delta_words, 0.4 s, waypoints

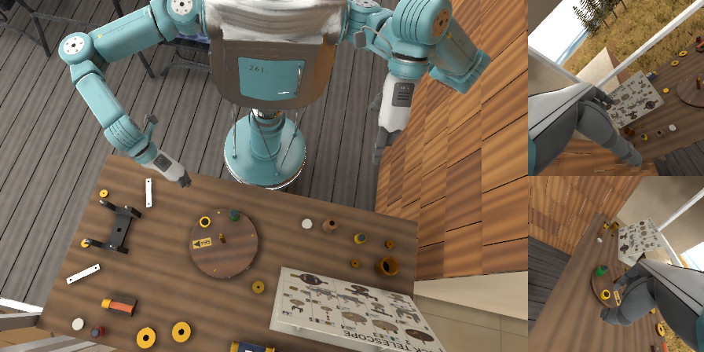R -232 926 328, 0 100 -1, 82 -1 -57, 27, tips 15 18 124, 15 76 125, 6 43 74. L 242 598 313, 0 100 0, 4 0 100, 72, tips 15 12 123, 16 -106 124, 6 -44 74. Base. Camera 1122, 2 94 34, 100 -2 0

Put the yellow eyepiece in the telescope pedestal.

R left 119 up 30 away 57 cw 28 close 1t500501500m500500500 L right 0 tipaway 0 close 1t500500500i500500500m500500500
